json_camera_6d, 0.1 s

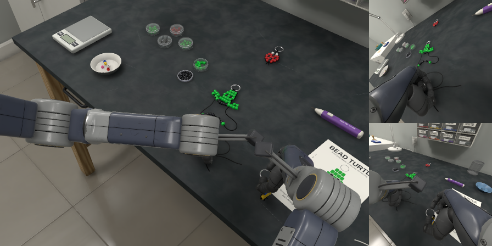R 160 105 763, -39 40 83, 51 -66 56, 11, tips 18 29 107, 18 64 108, 6 45 66, -10 42 59, -22 40 54. L 56 73 891, 4 66 75, -6 75 -66, 0, tips 18 -38 106, 20 -48 106, 7 -43 70, -10 -40 62, -21 -39 56. Camera 711, -4 -66 -75
{"right": {"position": [0.160, 0.105, 0.763], "rotation": [-0.764, -0.642, -0.057, 0.510, -0.656, 0.557], "gripper": 0.011, "thumb": [0.018, 0.029, 0.107], "index": [0.018, 0.064, 0.108], "middle": [0.006, 0.045, 0.066], "ring": [-0.010, 0.042, 0.059], "little": [-0.022, 0.040, 0.054]}, "left": {"position": [0.056, 0.073, 0.891], "rotation": [0.997, 0.019, -0.069, -0.060, 0.750, -0.658], "gripper": 0.000, "thumb": [0.018, -0.038, 0.106], "index": [0.020, -0.048, 0.106], "middle": [0.007, -0.043, 0.070], "ring": [-0.010, -0.040, 0.062], "little": [-0.021, -0.039, 0.056]}}

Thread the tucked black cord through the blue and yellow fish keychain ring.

{"right": {"position": [0.161, 0.105, 0.763], "rotation": [-0.764, -0.642, -0.057, 0.510, -0.656, 0.557], "gripper": 0.007, "thumb": [0.017, 0.030, 0.105], "index": [0.019, 0.059, 0.106], "middle": [0.006, 0.045, 0.066], "ring": [-0.010, 0.042, 0.059], "little": [-0.021, 0.040, 0.054]}, "left": {"position": [0.055, 0.074, 0.892], "rotation": [0.998, 0.021, -0.067, -0.060, 0.749, -0.659], "gripper": 0.000, "thumb": [0.018, -0.043, 0.104], "index": [0.021, -0.045, 0.104], "middle": [0.007, -0.043, 0.067], "ring": [-0.010, -0.040, 0.059], "little": [-0.020, -0.039, 0.055]}}
